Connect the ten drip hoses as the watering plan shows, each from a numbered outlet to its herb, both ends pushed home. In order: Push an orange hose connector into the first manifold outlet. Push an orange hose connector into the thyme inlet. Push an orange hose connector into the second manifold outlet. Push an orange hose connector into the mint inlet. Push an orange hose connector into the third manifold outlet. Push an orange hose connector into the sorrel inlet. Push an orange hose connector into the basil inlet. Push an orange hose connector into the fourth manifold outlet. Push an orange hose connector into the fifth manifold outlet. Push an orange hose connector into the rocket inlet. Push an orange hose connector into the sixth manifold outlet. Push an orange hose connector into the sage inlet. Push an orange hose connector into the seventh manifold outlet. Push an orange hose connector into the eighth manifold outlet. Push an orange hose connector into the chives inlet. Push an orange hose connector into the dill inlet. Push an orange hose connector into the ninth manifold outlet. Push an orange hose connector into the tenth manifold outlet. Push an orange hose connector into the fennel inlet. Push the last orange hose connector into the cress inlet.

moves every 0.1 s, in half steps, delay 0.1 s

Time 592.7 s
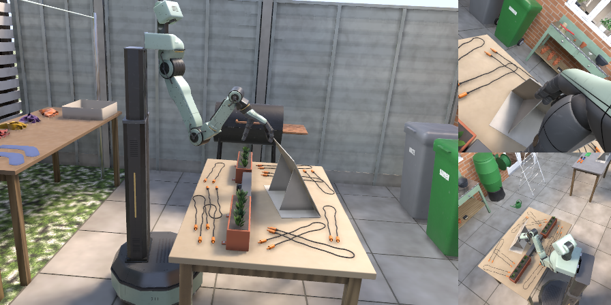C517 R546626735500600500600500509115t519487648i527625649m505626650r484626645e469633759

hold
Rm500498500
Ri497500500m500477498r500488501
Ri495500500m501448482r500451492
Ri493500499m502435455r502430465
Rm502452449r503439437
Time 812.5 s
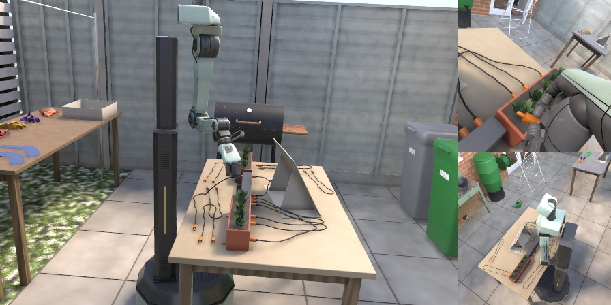C517 R519657662513599504531499405001t522541628i524568631m508554576r486552568e466611766

R561548551505430494500
R554552538505430494500
R553540532506430501500
R555526530505430507500
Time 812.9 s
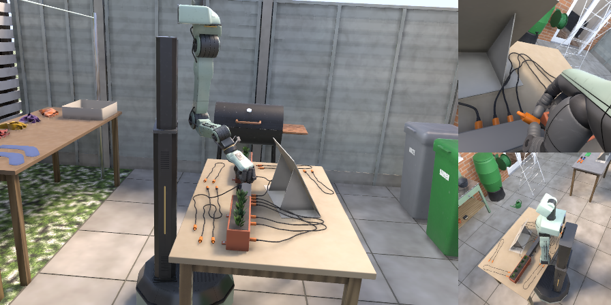C517 R532667673510599512575501434001t522541628i524568631m508554576r486552568e467612764

R553520528503428508500
R547522527501428508500
R543522529501428508500
R541522531499428510500
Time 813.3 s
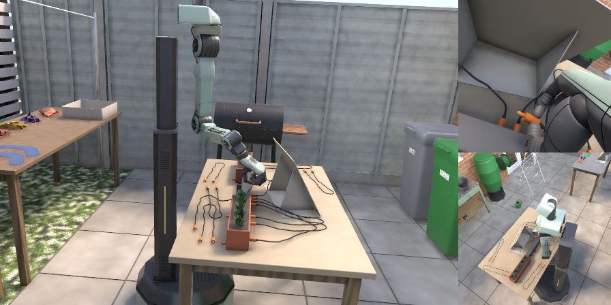C517 R542672680494599514598508482001t522541628i524568631m508554576r486552568e472614749

R537524530497428510500
R533524532497428508500
R528524533497428508500
R522526535495430508500
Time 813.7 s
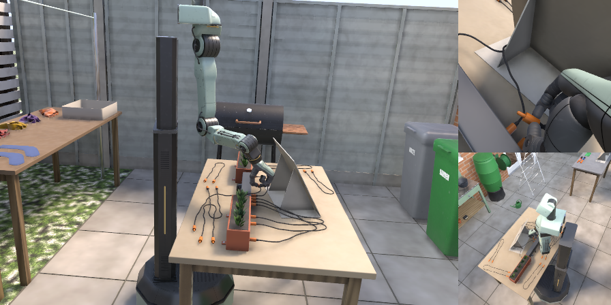C517 R549677686482598504592516536001t522541628i524568631m508554576r486552568e480614738

R516528536495430506500
R510530537496428504500
R504532535494428503500
R498534534494430503500
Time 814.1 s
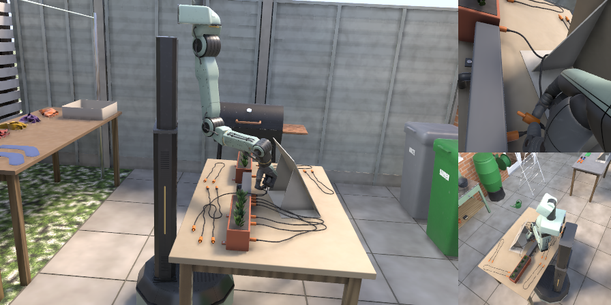C517 R552684693480597488559522578001t522541628i524568631m508554576r486552568e487613732

R497532528494440501500
R494528519496450500500
R495520511496464500500
R497514506498476500500
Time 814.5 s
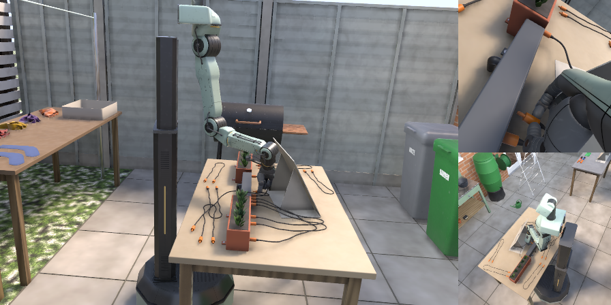C517 R551691698487596475520527594001t522541628i524568631m508554576r486552568e490612733

R498508504500486500500
R500502500
hold
hold
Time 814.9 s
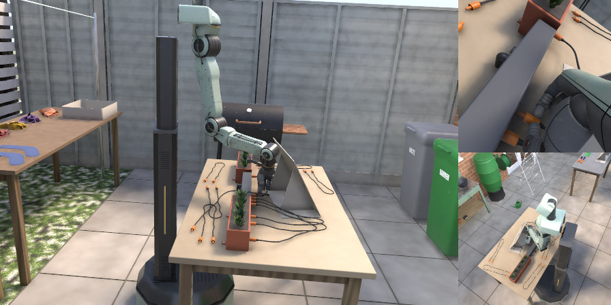C517 R551692698489596474512528595001t522541628i524568631m508554576r486552568e491612733

hold
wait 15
R496500500500498502500
R494498499500494504500
R492498501500496504500
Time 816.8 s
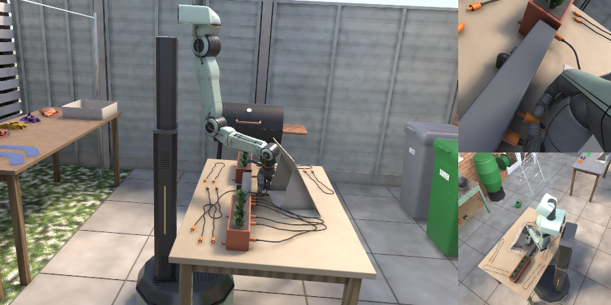C517 R551692698489596473511528595001t522541628i524568631m508554576r486552568e491612733

R490500501
R490500501
R492500501
R494500501
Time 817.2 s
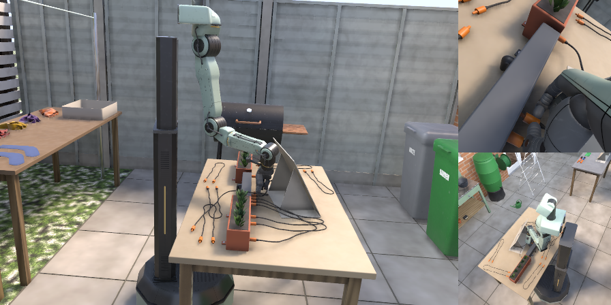C517 R549692699488596473509528596001t522541628i524568631m508554576r486552568e490612733

hold
hold
R496502500500504500500t501511495i502489494r500499500
R492502499500506498500t502518491i504482489m500499501r500499501
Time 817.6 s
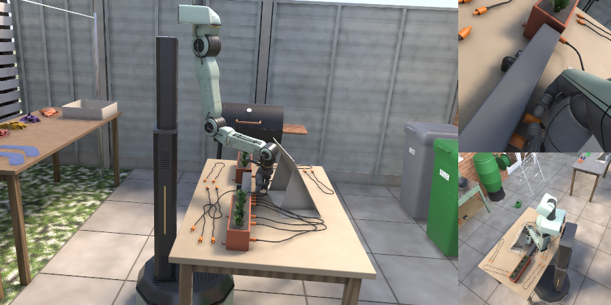C517 R548692699488596473510528595001t522541628i524568631m508554576r486552568e490612734

R490502499500508498500t503522487i505478485
R488502499500508498500t504522488r501500500
R486502500500508498500t504523488i505477485m500501499
R484502500500510496500
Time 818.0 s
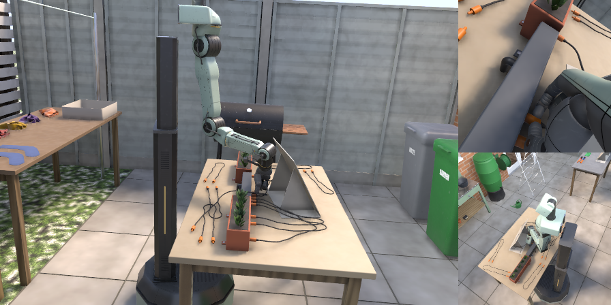C517 R547692698487596474516528595000t521542628i524568631m508553577r486551568e488613734

R482502500500510496500
R480502502500508498500
R480502502
R478504502
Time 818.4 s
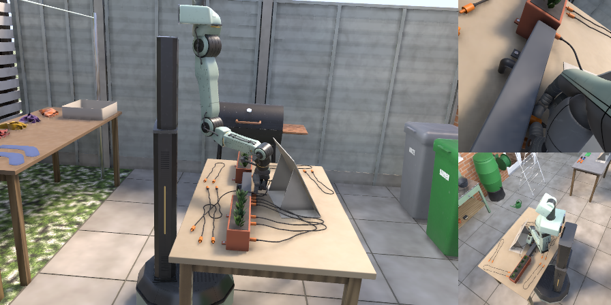C517 R546692698488596475523527593000t519543628i524568632m508554576r487551568e485613736

R475504503
R478502502
hold
hold
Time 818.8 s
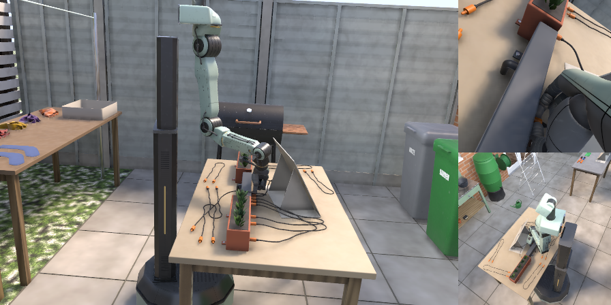C517 R545692698488596475523527593000t518543628i524568632m508554576r487551568e484613737

R496504502500500500500t506517491i504481488
R508504501t502506498i501493497
R508504501t499500500i499500500
R506502501i500501500
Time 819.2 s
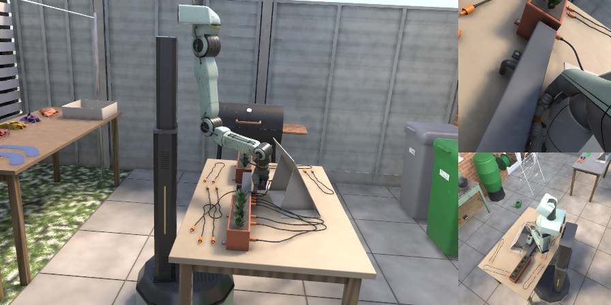C517 R545692698487596475523528593000t519542628i524568632m508554576r487551568e485613736

Rt499500500i500501500
R506498501t500500499i500501500
R506488503t499497499i499503499
R505476507t501494500i499507499m500499504r500499503
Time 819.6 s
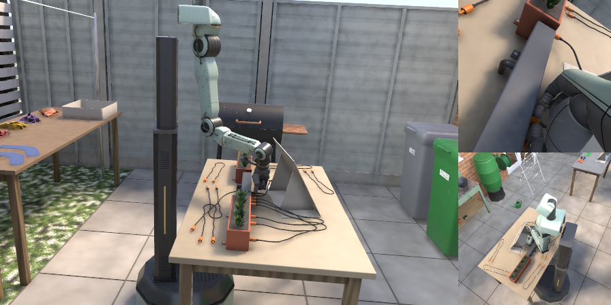C517 R546691699488596475523528593003t518541628i524570632m508554576r487551568e485613736

R507462513t502495501m500498508r500499506
R506450519t504498501i500503500m500498509r500499506
R500444534502498498500t503501500m500499508r500499507
R492442551m500500506r500499506
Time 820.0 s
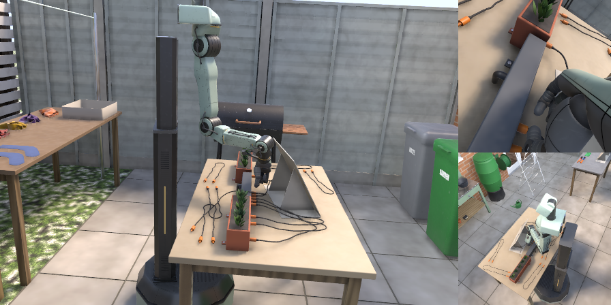C517 R547682702488596475523527593009t521536629i523576631m508552584r487550574e484613738

R488438575504498496500i500499499r500499505
R487436595506496497500
R488440603508496497500r500499501
R492444606510496497500m499500501
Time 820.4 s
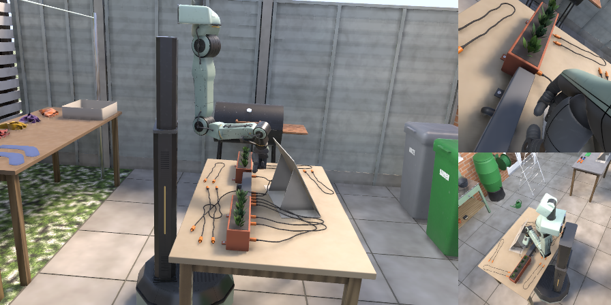C517 R545668720492597477521524595008t522537628i524575630m508552589r487549580e475614744

R498450610510496497500
R501458613512496497500
R507466614514496500500
R513474616514494502500
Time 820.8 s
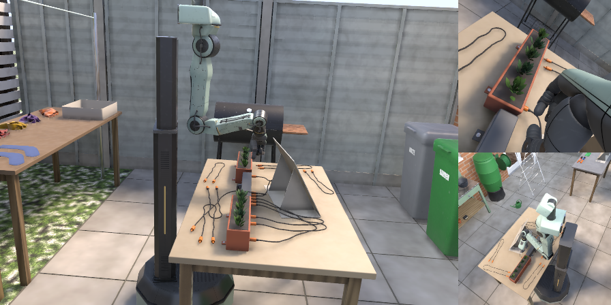C517 R545658745495598483518517597007t522537628i524575630m507552589r487548580e467614747

R521486619514494502500
R527496618516494502500
R533510614516494502500
R538522613516492504500
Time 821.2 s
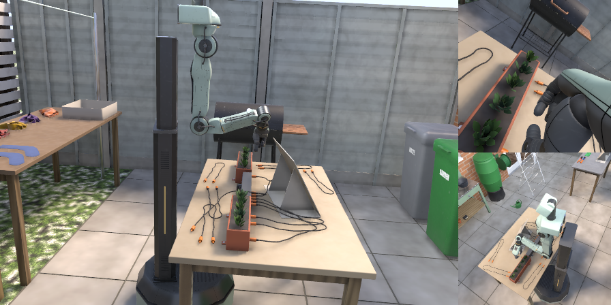C517 R550655771493599491513510599007t522537628i524575630m507552589r487548580e470614745

R542536607516492504500
R547546602516492504500
R548554592513494506500
R547558584511494505500
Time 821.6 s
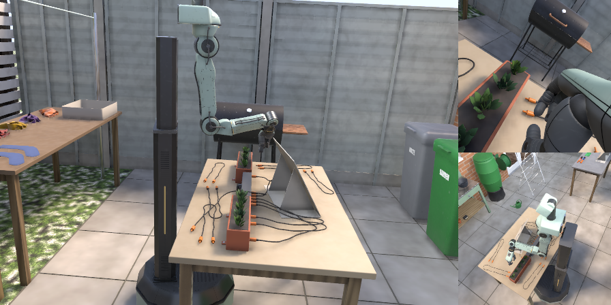C517 R559664794489599500507501600007t522537628i524575630m507552589r487548580e483614746

R542560571512494503500
R539560561510494501500
R536560552508494501500
R531556544508496501500
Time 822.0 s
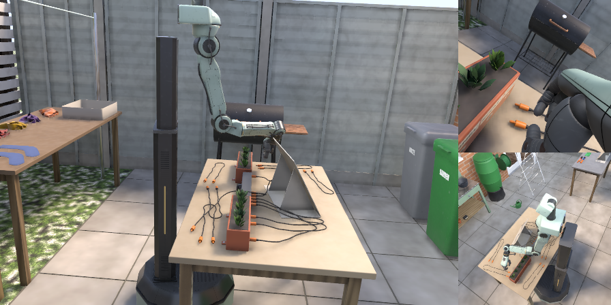C517 R568677809485599505501495600007t522537628i524575630m507552589r487548580e498611751

R526550535506496501500
R517540524504498500500
R511528513
R504514504502500498500
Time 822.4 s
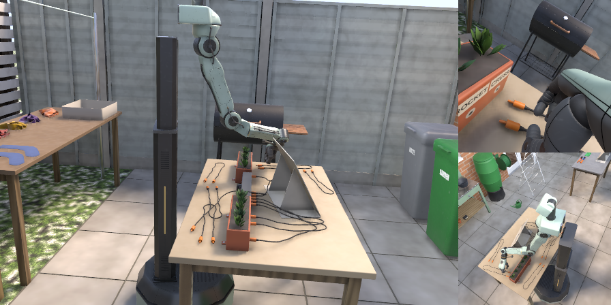C517 R573687816483598508499492600007t522537628i524575630m507552589r487548580e510607756

hold
hold
hold
R500500504498488498500t500497500i499503500
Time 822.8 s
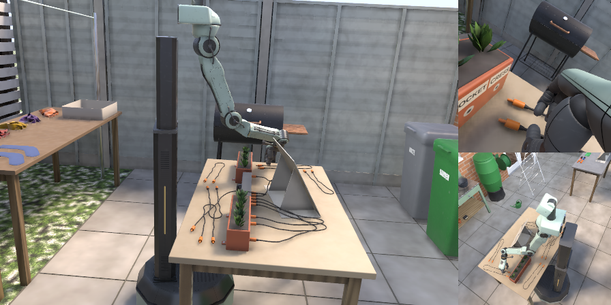C517 R573688817483598508499491600007t522537628i524575630m507552589r487548580e511607756

R499500508494474497500
R499500510494470497500
R497500510494470497500i500501500
R497500508494470495500
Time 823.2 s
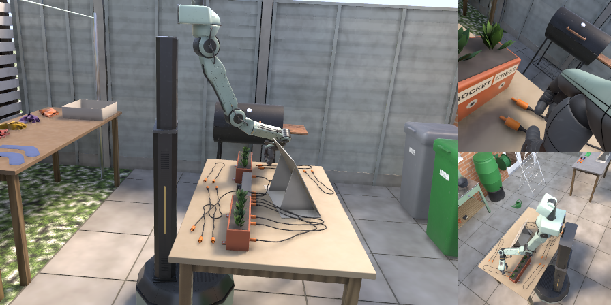C517 R573689818485599502481495598011t522535628i523578630m507552590r487548580e516604759

R497498510496470496500
R497500508496472496500
R497500508496474496500
R499500506498484498500
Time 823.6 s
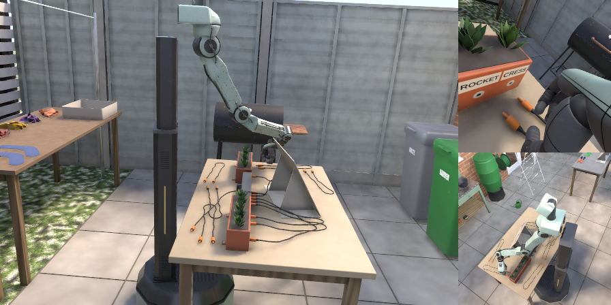C517 R572689819489599496459499591012t522535628i523578630m507552590r487548580e523600764

R500500502498494500500
hold
hold
R489512495
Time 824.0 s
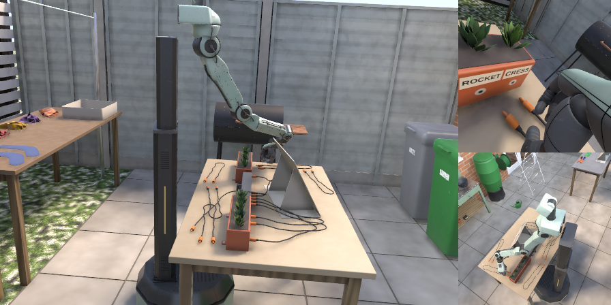C517 R572689820489599494454500589012t522535628i523578630m507552590r487548580e525598766

R479524490
R473528487500502500500
R477526487
R483526490
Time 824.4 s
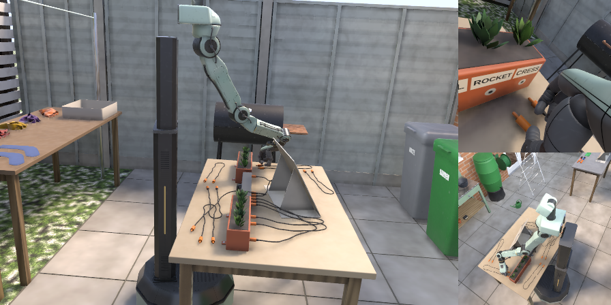C517 R568694818489599494455500589012t522535628i523578630m507552590r487548580e522600765

R492524495
R498520500
R502514500
hold
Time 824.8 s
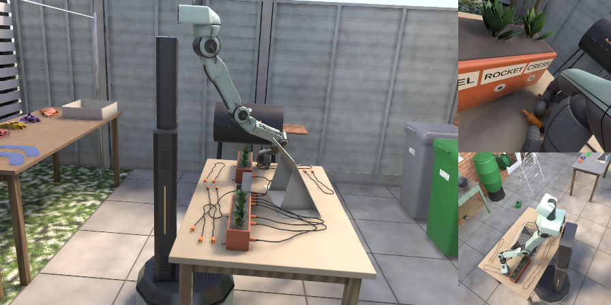C517 R566699817489599494455500589012t522535628i523578630m507552590r487548580e522600765

hold
R498500500
hold
Rt500501500i500498500
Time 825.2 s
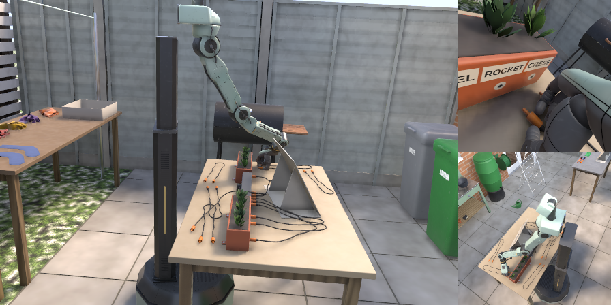C517 R566699817489599494455500589012t522535628i523578630m507552590r487548580e523600765

Rt500504500i500495500
hold
Rt500504500i500495500
Ri500495500
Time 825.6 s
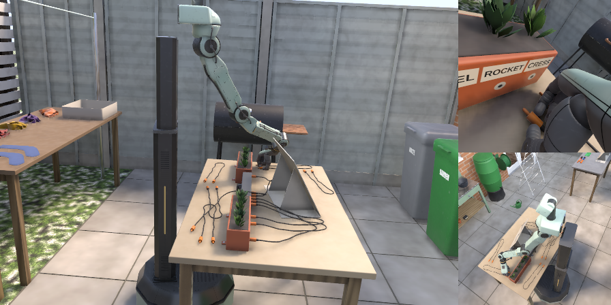C517 R566699817489599494455500589006t522538628i524574631m507552589r487548580e523600765

Ri500495500
Rt500497500i500499500
Rt501501499i501498498m500500499r500500499
Rt501505497i501495496m501500496r500500496
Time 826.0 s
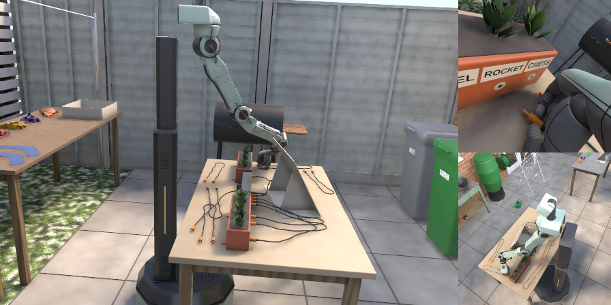C517 R566699817489599494455500589005t522538629i524571631m507552589r487548580e522600765

Rt501508497i501493496
Rm500500496r500500496
R500496500t501507498i501493498m500500496r500500497
R500492500m500500496r500500497
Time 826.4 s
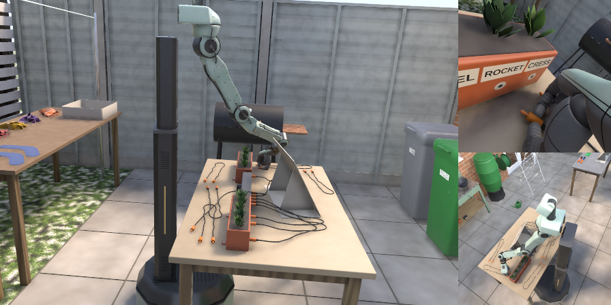C517 R566699817489599494455500589001t522540627i525569629m508552585r487548575e523600765

R500486500t501507497i501493498m500500496r500500497
R500478500t501508497m500500496r500501497
R500470500t501508497i502492497m500500496r500501497
R500468500m500500496r500501497
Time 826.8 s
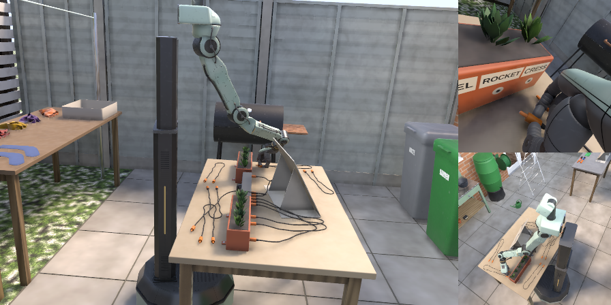C517 R566695817490599494455500589000t522541628i525568630m508552580r487549571e520601764

R500472500
R500476500t501509497m500501498r500501498
hold
R500496500
